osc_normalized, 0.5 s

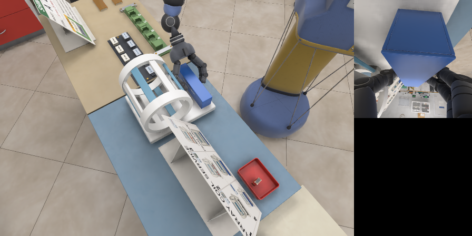R 590 -599 81, 49 56 -67, -77 64 -2, 65, tips 0 -45 176, 15 43 178, -15 43 178. Base. Camera 1131 -470 844, -41 -16 -90, -34 94 -1

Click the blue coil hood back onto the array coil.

[-0.092, -0.009, 0.346, 0.000, 0.000, 0.000, 0.13, 0.000, 0.000, 0.000, 0.000, 0.000, 0.000, 0.000, 0.000, 0.000, 0.000, 0.000, 0.000]
